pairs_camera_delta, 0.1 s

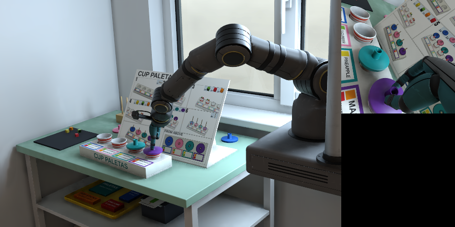R -58 104 1607, -15 94 29, 5 -29 96, 3, tips 13 28 105, 13 52 105, 5 37 56. Base. Camera 640, -6 -96 -29

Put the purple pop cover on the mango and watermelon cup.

position x=+1 y=+2 z=+0 grip=-3 thumb thumb_x=+0 thumb_y=+1 thumb_z=+0 index index_x=+0 index_y=-1 index_z=+0 middle middle_x=+0 middle_y=+0 middle_z=+0 | base forward=+0 left=+0 turn_left=+0.0
